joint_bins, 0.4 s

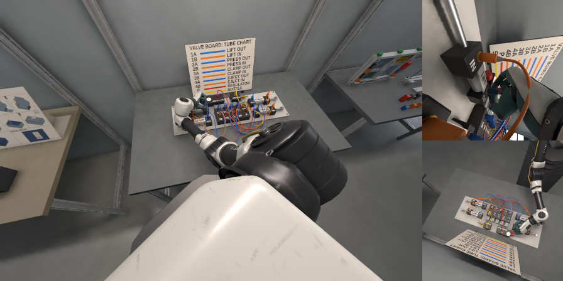R joints 24 8 57 -53 -70 26, 489 -464 57, -39 -66 -64, 86 -51 1, 0, tips 13 36 104, 18 58 108, 7 45 63, -10 43 56, -22 42 51. Torso joints 429. Base. Head -45 60. Camera 37 -48 695, 35 -35 -87, -71 -71 0

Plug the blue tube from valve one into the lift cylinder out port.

130 127 119 125 132 134 0 128 128 128 128 128 128 128 128 128 128 128 128 128 128 128 128 128 128 128 128 128
